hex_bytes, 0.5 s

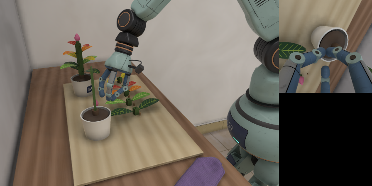R -99 358 679, -29 88 -37, -90 -38 -22, 21, tips 0 -8 147, 7 4 147, -34 19 147. Base. Camera 499, 0 45 89, 100 0 0

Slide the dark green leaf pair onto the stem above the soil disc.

59035070A7206A99C3DC4800800800800800800800800800800800800
